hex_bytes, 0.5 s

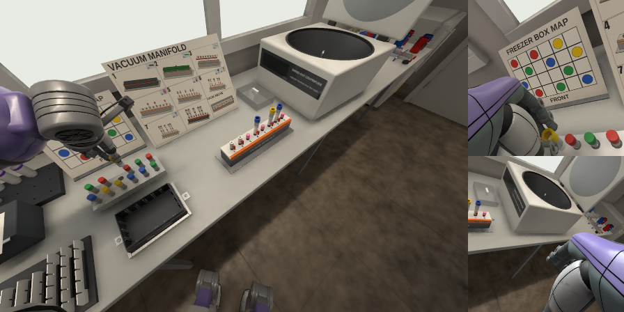R 397 129 104, 0 100 0, 21 0 98, 96, tips 15 -12 123, 21 106 124, 4 106 125, -13 107 122. L -330 345 246, 0 100 0, 90 0 -44, 11, tips 15 -32 124, 25 -58 126, 6 -59 125, -10 -42 56. Base. Head 12 54. Camera 1243, 0 81 58, 100 0 0

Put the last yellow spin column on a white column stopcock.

800800800800800800000800800800800800800800800800800800800AB8AF47D07FF80088DFFF800800800800800800800800800800800800800800800800800
